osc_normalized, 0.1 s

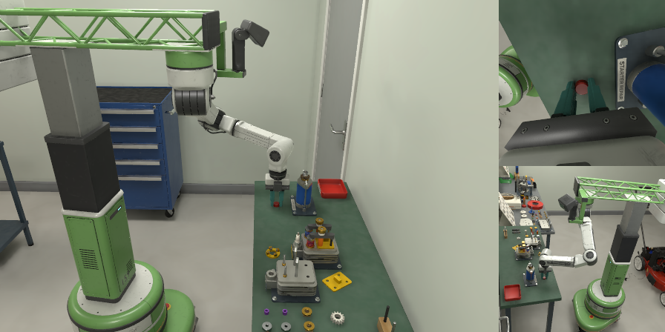R 594 201 15, 0 1 -100, 99 14 0, 25. Base. Camera 694 -1088 807, -15 89 -44, 99 16 0

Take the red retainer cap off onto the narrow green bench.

[0.000, 0.000, 0.000, 0.000, 0.000, 0.000, 0.15, 0.000, 0.000, 0.000]
